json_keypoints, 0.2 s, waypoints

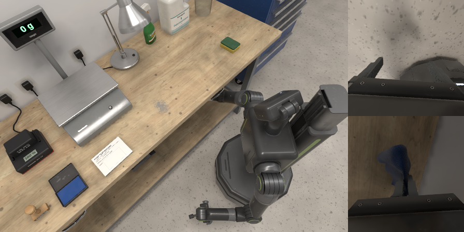R 557 -439 422, 45 -21 -87, 78 -37 50, 8. L 331 296 172, -27 -17 -95, 17 -98 13, 110. Camera 444 473 1743, 8 -51 -85, -100 -2 -8
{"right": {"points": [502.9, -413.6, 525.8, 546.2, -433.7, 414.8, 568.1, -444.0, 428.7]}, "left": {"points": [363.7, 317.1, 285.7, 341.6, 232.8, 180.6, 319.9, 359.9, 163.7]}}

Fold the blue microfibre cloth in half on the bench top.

{"right": {"points": [490.9, -407.2, 500.6, 537.5, -428.7, 391.4, 556.3, -437.3, 403.8]}, "left": {"points": [363.7, 317.3, 285.4, 341.5, 233.0, 180.4, 319.9, 360.0, 163.4]}}
